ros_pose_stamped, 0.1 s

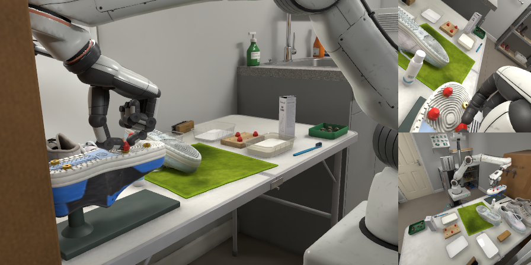R 494 324 858, 1 -4 -100, -6 -100 4, 2, tips 24 49 154, 26 81 157, 9 64 89, -14 61 79, -31 60 72. Base. Camera -112 767 1072, 66 -71 -24, -74 -67 -3
pose: {position: {x: 0.4939, y: 0.3237, z: 0.8582}, orientation: {x: 0.999, y: -0.029, z: 0.003, w: 0.020}}
gripper: {position: 0.0020}
thumb: {thumb_x: 0.0240, thumb_y: 0.0493, thumb_z: 0.1544}
index: {index_x: 0.0259, index_y: 0.0812, index_z: 0.1572}
middle: {middle_x: 0.0089, middle_y: 0.0641, middle_z: 0.0889}
ring: {ring_x: -0.0142, ring_y: 0.0610, ring_z: 0.0792}
little: {little_x: -0.0312, little_y: 0.0597, little_z: 0.0725}
base: {forward: 0.0000, left: 0.0000, turn_left: 0.000}

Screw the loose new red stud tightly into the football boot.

pose: {position: {x: 0.4942, y: 0.3237, z: 0.8582}, orientation: {x: 1.000, y: -0.016, z: -0.001, w: 0.019}}
gripper: {position: 0.0003}
thumb: {thumb_x: 0.0240, thumb_y: 0.0503, thumb_z: 0.1534}
index: {index_x: 0.0259, index_y: 0.0792, index_z: 0.1562}
middle: {middle_x: 0.0089, middle_y: 0.0642, middle_z: 0.0889}
ring: {ring_x: -0.0144, ring_y: 0.0614, ring_z: 0.0788}
little: {little_x: -0.0307, little_y: 0.0597, little_z: 0.0726}
base: {forward: 0.0001, left: 0.0000, turn_left: 0.000}
